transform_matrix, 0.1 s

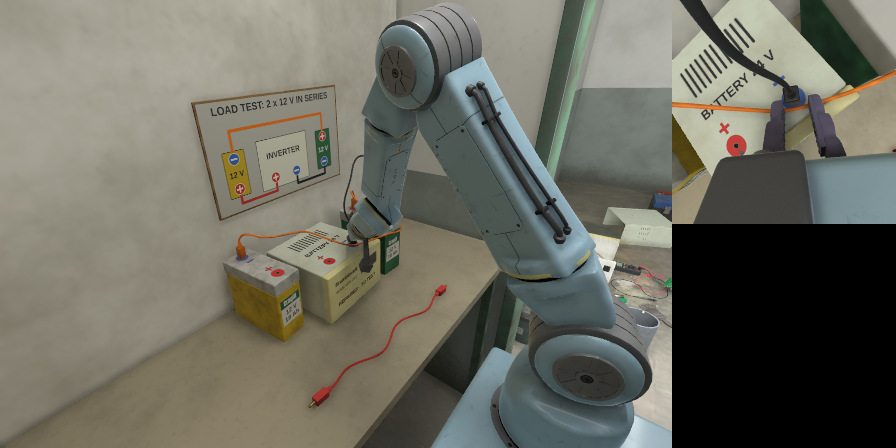R 559 -126 172, 67 -32 -67, -44 -90 -1, 25. Base. Camera 66 428 576, 63 -64 -44, -73 -68 -6
matrix: 0.601 -0.439 0.668 0.559 -0.304 -0.899 -0.317 -0.126 0.739 -0.012 -0.673 0.172; gripper: 0.025
base: 0.000 0.000 0.000

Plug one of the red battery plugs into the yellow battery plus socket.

matrix: 0.629 -0.472 0.617 0.543 -0.365 -0.881 -0.301 -0.116 0.686 -0.036 -0.727 0.187
